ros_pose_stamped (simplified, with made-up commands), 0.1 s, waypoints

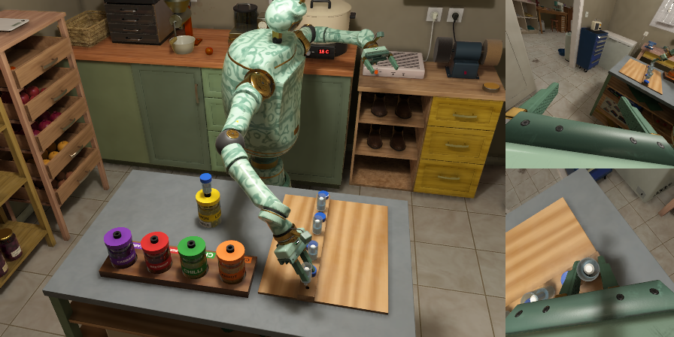R 439 -745 94, 52 -9 -85, -16 -99 0, 31. L 434 375 266, 60 -72 -34, -76 -65 1, 110. Base. Camera 689 -1646 1125, -34 74 -58, 92 39 -3
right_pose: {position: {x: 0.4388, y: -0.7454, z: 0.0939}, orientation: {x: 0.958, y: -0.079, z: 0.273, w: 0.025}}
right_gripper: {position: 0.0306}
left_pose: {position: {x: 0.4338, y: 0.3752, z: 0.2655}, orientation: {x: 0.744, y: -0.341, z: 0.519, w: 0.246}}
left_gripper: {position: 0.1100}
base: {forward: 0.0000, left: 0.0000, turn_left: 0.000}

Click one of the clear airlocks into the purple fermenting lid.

right_pose: {position: {x: 0.3849, y: -0.7544, z: 0.1329}, orientation: {x: 0.954, y: -0.121, z: 0.271, w: 0.038}}
right_gripper: {position: 0.0000}
left_pose: {position: {x: 0.4331, y: 0.3757, z: 0.2657}, orientation: {x: 0.744, y: -0.341, z: 0.519, w: 0.246}}
base: {forward: 0.0006, left: 0.0001, turn_left: 0.000}
